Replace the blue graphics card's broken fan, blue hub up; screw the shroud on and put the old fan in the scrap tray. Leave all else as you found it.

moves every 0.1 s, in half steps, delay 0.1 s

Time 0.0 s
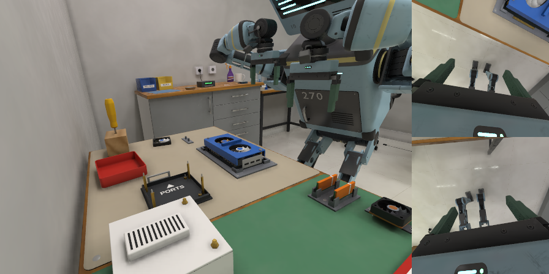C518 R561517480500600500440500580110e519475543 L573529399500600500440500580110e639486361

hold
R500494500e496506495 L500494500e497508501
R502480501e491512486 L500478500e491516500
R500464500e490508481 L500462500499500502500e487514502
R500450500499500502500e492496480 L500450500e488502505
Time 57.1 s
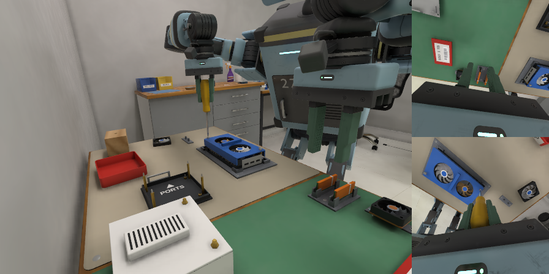C518 R497523418499600499408499539026e470463490 L545531323500600500454500589033e622484325

R500500500498618499500
R500500500500614500500
R500500500500594500500e504490495
R500500500500568500500
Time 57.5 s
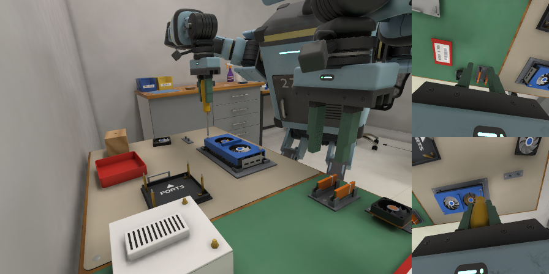C518 R498523419498600499459500591026e471461490 L545531323500600500454500589033e622484325

R500506500500538500500
R499514502500510500500
R499512502500478500500
R500504500500448500500e499504502
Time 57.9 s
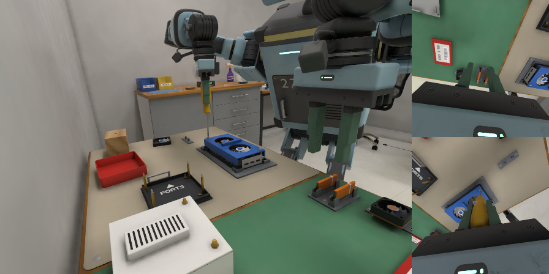C518 R497524419498600500487500599027e471461489 L545531323500600500454500589033e622484325

R500504500500416500500
R500504500500394500500e498510503
R500504500500384500500
R500504500500380500500
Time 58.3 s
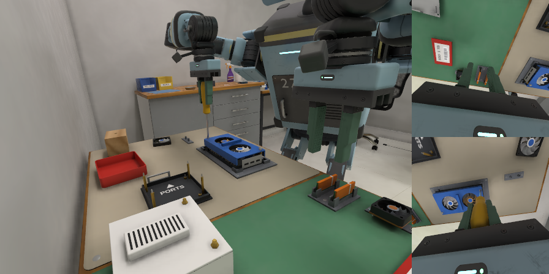C518 R497524419498600499439500579026e470462490 L545531323500600500454500589033e622484325

R500504500500380500500e496512505
R500504500500380500500
R500504500500380500500
R500504500500378500500e498510499
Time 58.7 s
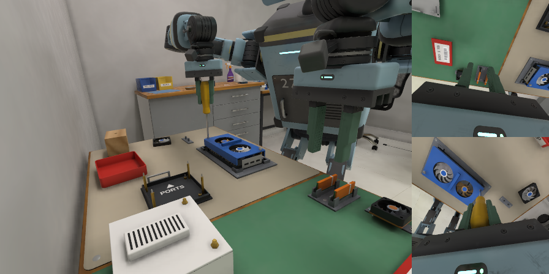C518 R498524419500600498400500494026e469466490 L545531323500600500454500589033e622484325

R499504502500380500500
R499504502500380500500
R499504502500380500500e499510494
R500504500502380501500
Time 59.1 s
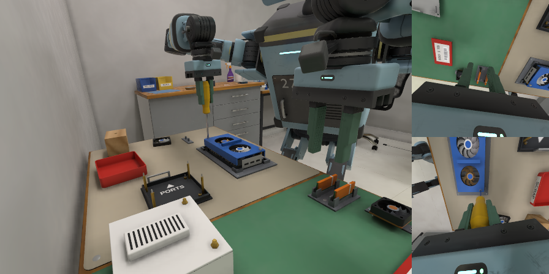C518 R497524419502600498440500420026e469468491 L545531323500600500454500589033e622484325

R500504500502380501500
R499504502500380500500e499508494
R499504502500380500500
R499504502500380500500
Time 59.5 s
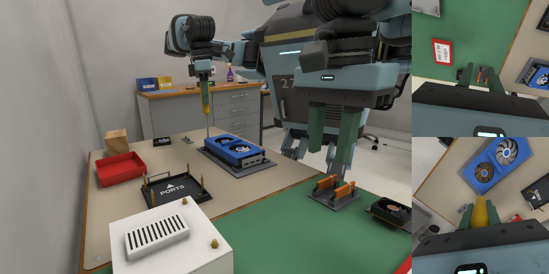C518 R497524419502600500512500401026e469469490 L545531323500600500454500589033e622484325

R499504502500382500500e499508494
R500504500500380500500
R500504500500380500500
R500504500500384500500e498506499
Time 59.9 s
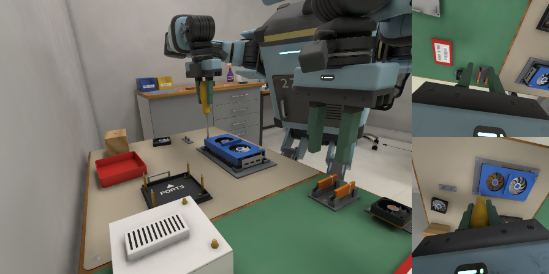C518 R497524419501600501589500454026e468471488 L545531323500600500454500589033e622484325

R500504500500404500500
R500504500500428500500
R500504500500458500500
hold
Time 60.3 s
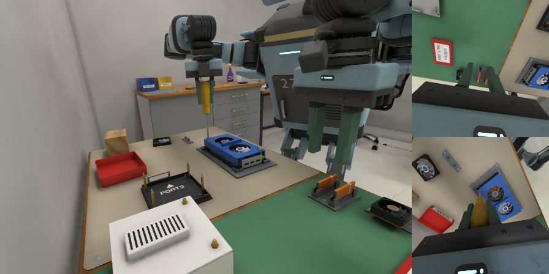C518 R497524419500600502599500514026e468472488 L545531323500600500454500589033e621484325

hold
hold
R499496502500506500500
R499490502500516500500
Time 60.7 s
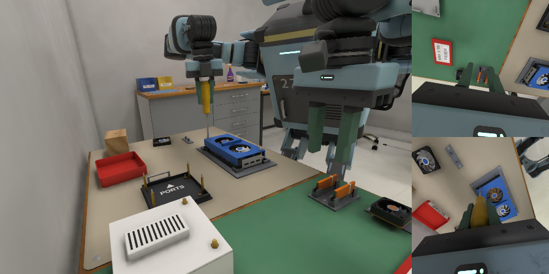C518 R497524419500600502599500516026e468472488 L545531323500600500454500589033e622485325

R500490500500534500500
R501494498500554500500e500492503
R500498500500580500500
R500498500500602500500e502490504
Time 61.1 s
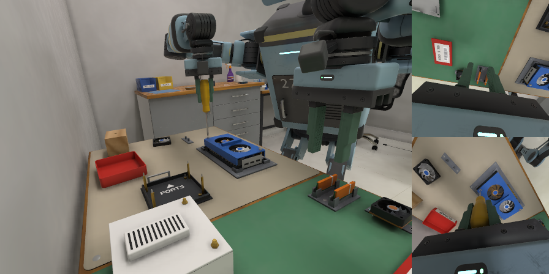C518 R497522419501600501599500485026e468471488 L545531323500600500454500589033e622484325

R500500500500612500500
R500500500500616500500e502490504
R500500500500616500500
R502500501500616500500e503488502
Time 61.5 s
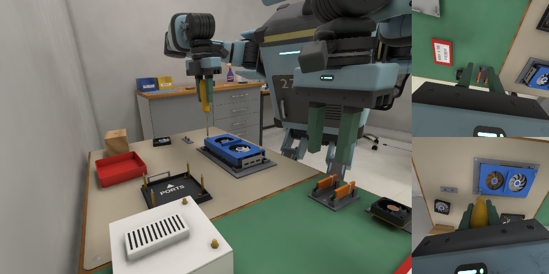C518 R497522419501600501564500423026e469469489 L545531323500600500454500589033e622484325

R502500501500616500500
R500498500500616500500e502488507
R500500500500616500500
R501500498500616500500
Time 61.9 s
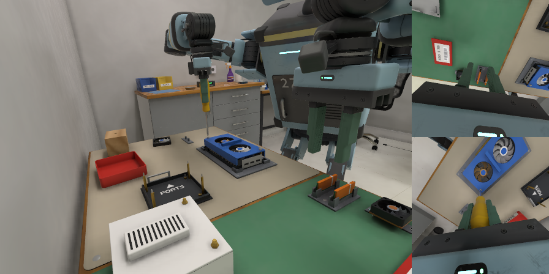C518 R497522419501600499473500404026e469467490 L545531323500600500454500589033e621485325

R501500498500616500500e502486504
R500500500500616500500
R500498500500616500500
R500500500500616500500e503488500
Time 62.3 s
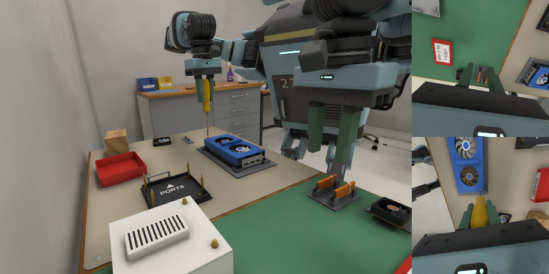C518 R498522419500600498415499448026e470465491 L545530323500600500454500589033e622484325

R500500500498618499500
R500498500498618499500e504486501
R500500500500616500500
R500500500500616500500e505486494
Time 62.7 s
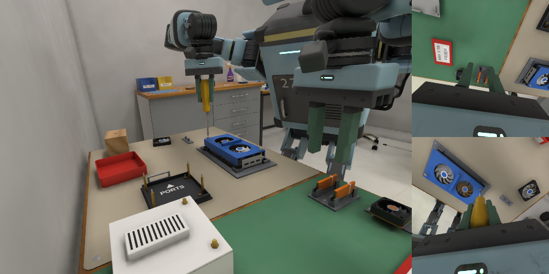C518 R498522419499600498405500531026e470462491 L545531323500600500454500589033e622484325

R498500499500616500500
R500498500500612500500e505482497
R500498500500594500500
R500500500500568500500
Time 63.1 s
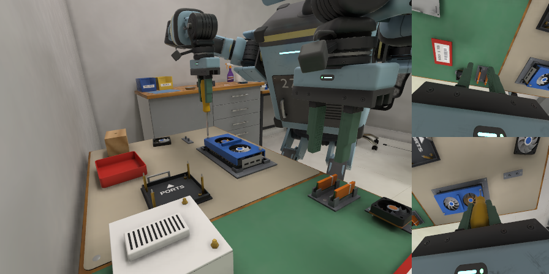C518 R497522419498600500468499595026e471459489 L545531323500600500454500589033e622484325

R500508500498538499500
R500514500498510499500
R500512500500478500500
R500504500500448500500
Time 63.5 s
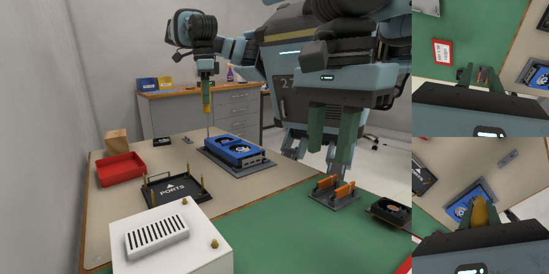C518 R498524419499600500489500599027e471460489 L545531323500600500454500589033e622484325

R500504500500416500500e499506502
R500504500500392500500
R500504500500382500500
R500504500500382500500e496512505
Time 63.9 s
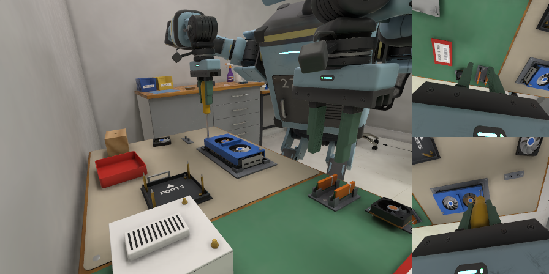C518 R498524419499600499432500573026e470462490 L545531323500600500454500589033e622484325

R500504500500380500500
R500504500500378500500
R500504500500380500500e496514502
R500504500500380500500
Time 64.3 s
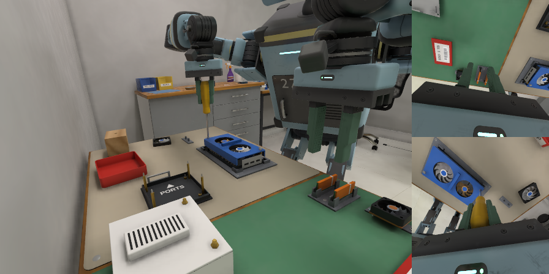C518 R498524419500600498400500495026e470464490 L545531323500600500454500589033e622484325

R500504500500378500500e497510500
R499504502500380500500
R499504502500380500500e498510499
R499504502500380500500
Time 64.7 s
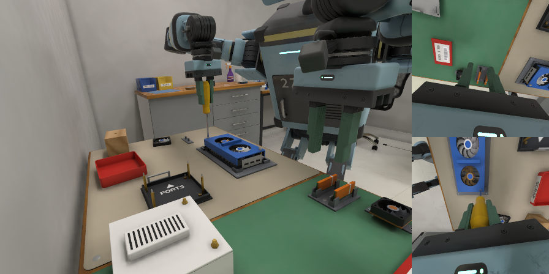C518 R498524419501600499439500421026e469466490 L545531323500600500454500589033e622484325

R500504500500378500500e497512498
R499504502500380500500
R500504500500380500500e498508496
R500504500500380500500
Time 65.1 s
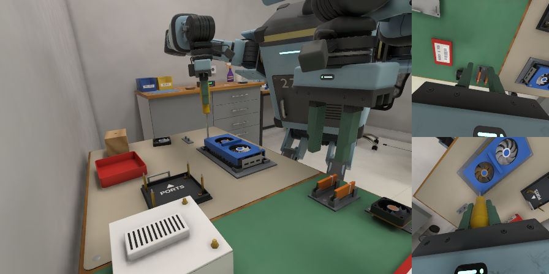C518 R497524419502600500522500402026e469469490 L545531323500600500454500589033e622484325

R500504500500380500500e499506494
R499504502500380500500
R499504502500378500500
R500504500500382500500e498510496
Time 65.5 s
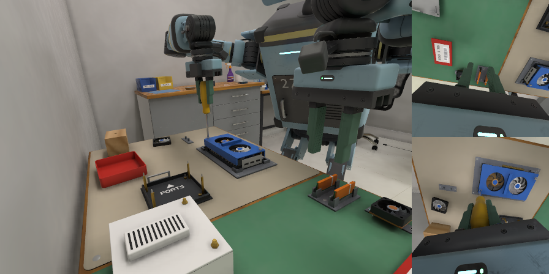C518 R497524419501600501589500454026e468471489 L545531323500600500454500589033e621485325

R500504500500402500500
R500504500500428500500
R500504500500460500500
hold
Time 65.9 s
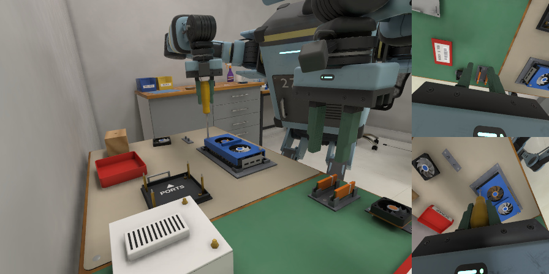C518 R497524419500600502599500514026e468472488 L545531323500600500454500589033e622484325

hold
R500496500500506500500
R500490500500514500500
R500490500500532500500e502486504
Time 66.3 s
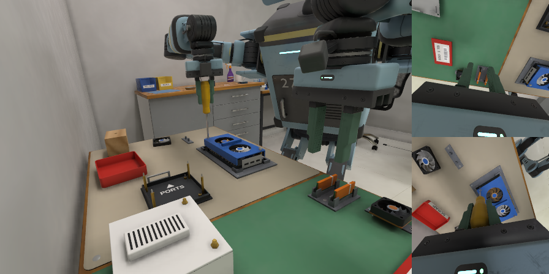C518 R497523419500600502599500514026e468471488 L545531323500600500454500589033e622484325

R500494500500554500500
R500498500500582500500
R500498500500604500500e501492506
R500500500500612500500
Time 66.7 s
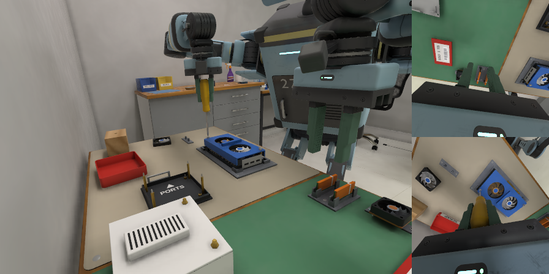C518 R497522419501600501594500467026e469469489 L545531323500600500454500589033e622484325

R500500500500616500500e502490504
R499502502500618500500
R500498500500616500500e503488502
R502500501500616500500
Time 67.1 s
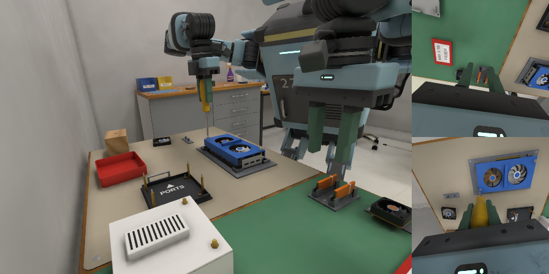C518 R497522419501600500537500407026e469467490 L545531323500600500454500589033e622484325

R502500501500616500500
R500500500500616500500e503488502
R498498499500618500500
R501498498500616500500
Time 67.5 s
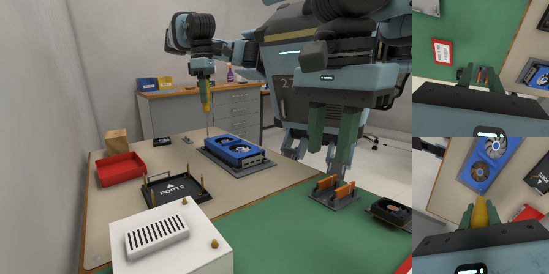C518 R497522419501600499454500411026e469465490 L545531323500600500454500589033e622484325

R500500500500618500500e503486502
R500500500500616500500
R500500500498618499500
R500500500498616499500e504486501
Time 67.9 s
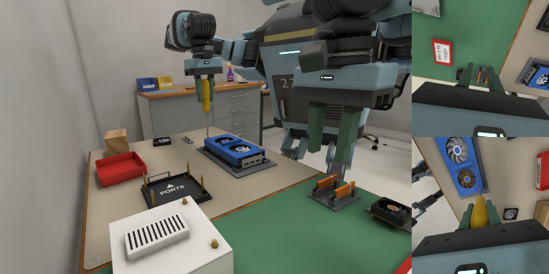C518 R497522419500600498403500477026e470463491 L545531323500600500454500589033e622484325

R500500500500616500500
R501498498500616500500
R500500500500618500500e504486498
R500500500500618500500
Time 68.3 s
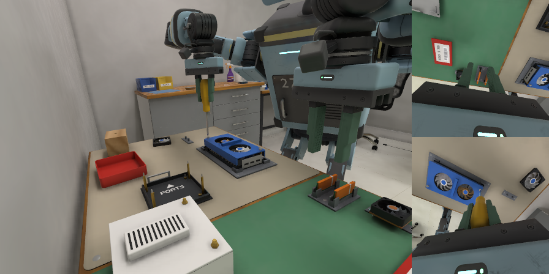C518 R498522419499600499419500558026e471460490 L545531323500600500454500589033e622484325

R500498500500614500500
R500498500500594500500e504486498
R500500500500568500500
R500508500500538500500
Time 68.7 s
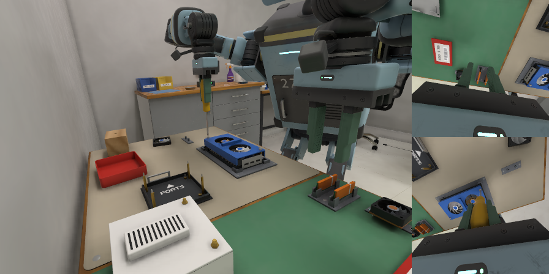C518 R497522419498600500480500598026e472457489 L545531323500600500454500589033e622484325

R500514500500510500500
R500510500500478500500
R500504500500448500500
R500504500500418500500e498508503
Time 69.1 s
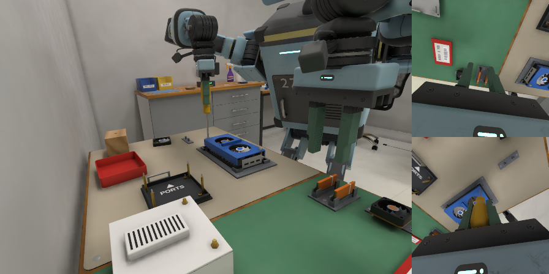C518 R498524419498600500479500598026e471459489 L545531323500600500454500589033e622484325

R500504500500394500500
R500504500500382500500e496512505
R499504502500378500500
R500504500500380500500
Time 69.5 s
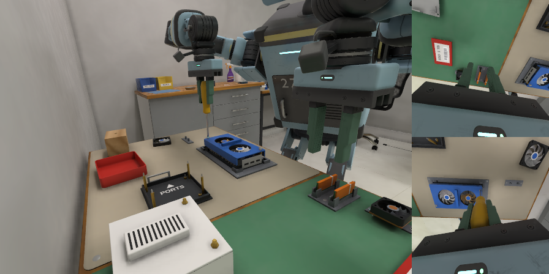C518 R498524419499600499424500565026e471460490 L545531323500600500454500589033e622484325

R500504500500380500500e496512505
R500504500500380500500
R500504500500380500500
R499504502500380500500e497512500
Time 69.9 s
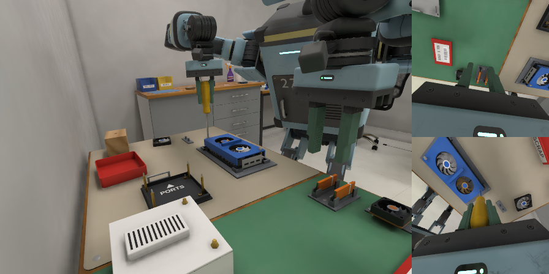C518 R498524419500600498404500473026e470464491 L545531323500600500454500589033e622484325

R499504502500380500500
R499504502500380500500
R500504500502380501500e497510498
R500504500502380501500
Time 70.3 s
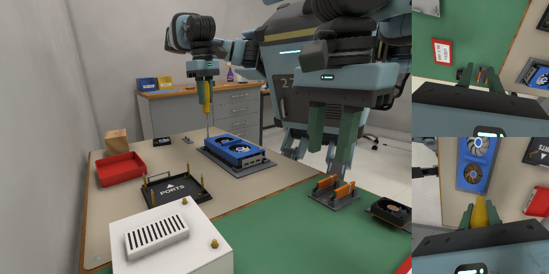C518 R498524419501600498449499414026e469466491 L545531323500600500454500589033e622484325

R499504502502378501500e498508496
R499504502500380500500
R497504500500380500500e498510496
R497504500500378500500
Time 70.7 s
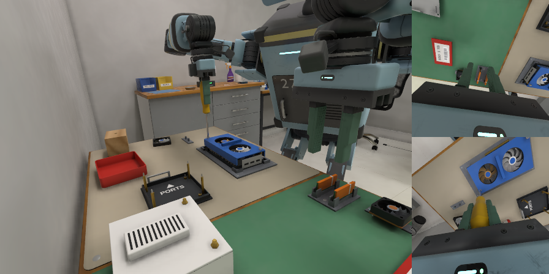C518 R498524419502600500542499409026e469468490 L545531323500600500454500589033e621484325

R499504502500380500500e499508494
R500504500500380500500
R500504500502382501500e499506492
R500504500500404500500
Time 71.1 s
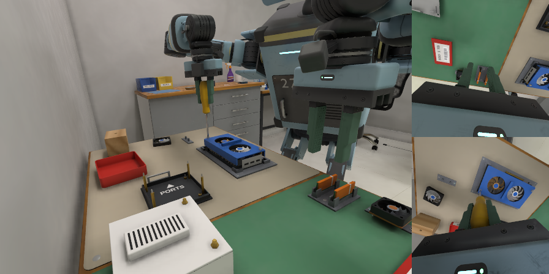C518 R497524419501600502597500474026e469470488 L545531323500600500454500589033e622484325

R499504502500428500500
R499504502500460500500
hold
R500504500500496500500
